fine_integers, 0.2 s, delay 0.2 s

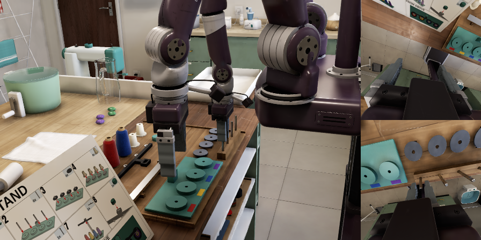R 293 -117 90, -1 0 -100, 0 -100 0, 22. L 245 412 283, 0 -1 -100, 18 -98 1, 94. Base. Camera -40 1059 650, 35 -86 -38, -93 -36 -4
29333,-11745,9045,31383,67,-160,2155,24451,41216,28290,31206,2833,-2,9400,0,0,0

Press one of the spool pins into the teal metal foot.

29273,-11673,7162,31383,70,-117,2155,24452,41236,28276,31203,2832,-7,9400,-11,4,-4
